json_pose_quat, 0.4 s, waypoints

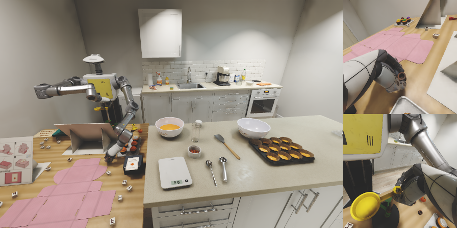R 333 89 275, -33 -13 -94, -62 77 11, 19, tips 15 32 134, 26 68 135, 7 66 135, -11 46 62. L 772 185 20, -25 -30 -92, -77 64 0, 24, tips 15 -30 134, 26 -70 136, 7 -69 135, -11 -43 71. Base. Camera 1690 535 779, -90 12 -41, 14 99 -1
{"right": {"position": [0.333, 0.089, 0.275], "rotation": [0.179, 0.336, -0.925, 0.005], "gripper": 0.019, "thumb": [0.015, 0.032, 0.134], "index": [0.026, 0.068, 0.135], "middle": [0.007, 0.066, 0.135], "ring": [-0.011, 0.046, 0.062]}, "left": {"position": [0.772, 0.185, 0.020], "rotation": [0.182, 0.417, -0.886, 0.085], "gripper": 0.024, "thumb": [0.015, -0.030, 0.134], "index": [0.026, -0.070, 0.136], "middle": [0.007, -0.069, 0.135], "ring": [-0.011, -0.043, 0.071]}, "base": [0.000, 0.000, 0.000]}

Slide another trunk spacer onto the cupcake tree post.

{"right": {"position": [0.333, 0.089, 0.235], "rotation": [0.179, 0.338, -0.924, 0.007], "gripper": 0.004, "thumb": [0.015, 0.044, 0.131], "index": [0.025, 0.060, 0.133], "middle": [0.006, 0.064, 0.134], "ring": [-0.011, 0.047, 0.060]}, "left": {"position": [0.772, 0.185, 0.019], "rotation": [0.180, 0.418, -0.887, 0.083], "gripper": 0.015, "thumb": [0.015, -0.038, 0.132], "index": [0.025, -0.065, 0.134], "middle": [0.006, -0.063, 0.133], "ring": [-0.011, -0.043, 0.070]}, "base": [-0.001, 0.000, -0.001]}
